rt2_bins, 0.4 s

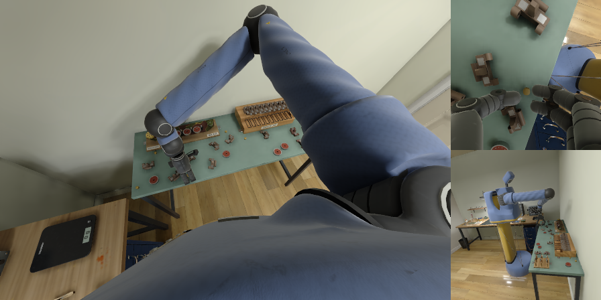R 480 79 826, 0 0 -100, -98 -21 0, 17, tips 0 -20 159, 15 19 160, -15 19 160. Base. Head -16 57. Camera 124 -22 1535, 52 -15 -84, -27 -96 0

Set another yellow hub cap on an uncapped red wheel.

0 128 128 119 128 128 128 227 128 128 128 128 128 128 128 128 128 128 128 128 128 128
